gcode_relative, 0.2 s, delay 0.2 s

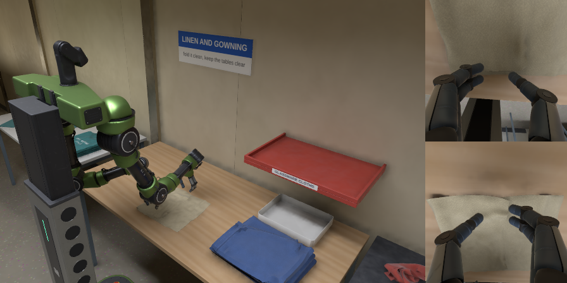R 584 -64 64, 5 0 -100, 15 -99 1, 43, tips 0 -31 146, 12 30 147, -12 30 147. L 340 -48 67, 1 0 -100, 1 -100 0, 42, tips 0 30 146, 12 -29 146, -12 -29 146. Base. Camera -503 -1209 1107, 68 60 -43, 66 -75 1

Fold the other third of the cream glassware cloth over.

T1 G91 G1 X-3.4 Y13.7 Z2.6 A-0.3 B-0.4 C5.4 S43.5
T2 G91 G1 X-3.4 Y11.2 Z2.3 A0.4 B-0.2 C0.4 S42.0
